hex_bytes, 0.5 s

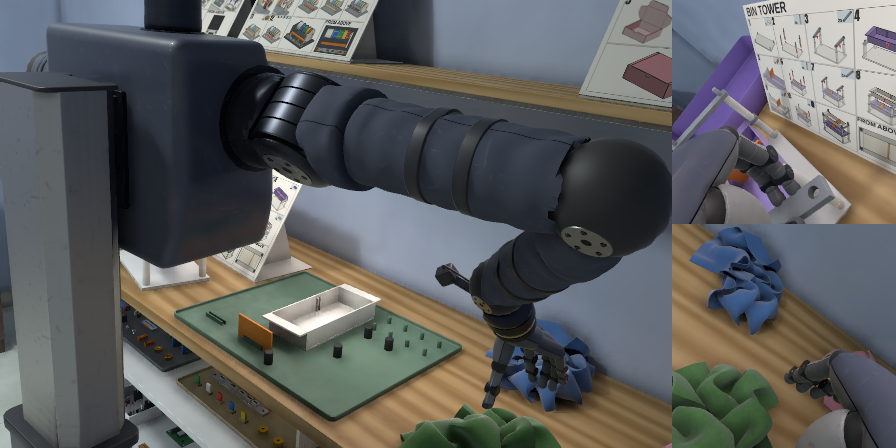R 303 501 805, 0 100 0, 78 0 62, 96, tips 15 -12 123, 21 106 124, 4 106 125, -13 107 122, -28 104 102. L -257 405 1394, 1 100 0, 27 0 -96, 15, tips 15 -32 124, 24 -62 125, 6 -62 125, -10 -43 56, -22 -42 51. Base. Camera 653, 2 31 95, 100 -8 0

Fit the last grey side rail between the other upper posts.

8008008008008008000008008008008008008008008008008008008008008008006495447A97F47FE4A8FF9800800800800800800800800800800800800800800800800800800
